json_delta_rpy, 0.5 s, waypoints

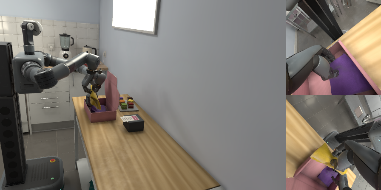R 442 -248 1027, 48 26 -84, -87 -2 -50, 0, tips 16 45 120, 24 58 124, 6 58 123, -13 54 121. L 479 -60 861, 28 -1 -96, 96 7 28, 26, tips 17 -26 124, 25 -68 124, 6 -69 125, -15 -68 121. Base. Camera 225 -1598 1478, 38 87 -32, 92 -37 9

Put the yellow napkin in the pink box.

{"right": {"position": {"x": -0.1, "y": 0.0, "z": 0.1}, "thumb": {"thumb_x": 4.6, "thumb_y": 21.3, "thumb_z": -11.0}, "index": {"index_x": -1.0, "index_y": -16.9, "index_z": -7.1}, "middle": {"middle_x": 0.0, "middle_y": -6.8, "middle_z": -3.1}, "ring": {"ring_x": -0.1, "ring_y": -0.1, "ring_z": 0.0}}, "left": {"position": {"x": -8.2, "y": 1.0, "z": 39.9}, "grip": 0.28, "thumb": {"thumb_x": -0.1, "thumb_y": 1.7, "thumb_z": 0.0}, "index": {"index_x": 0.0, "index_y": -0.8, "index_z": 0.0}, "middle": {"middle_x": 0.0, "middle_y": -0.2, "middle_z": -0.8}, "ring": {"ring_x": 0.0, "ring_y": -1.1, "ring_z": 0.0}}}
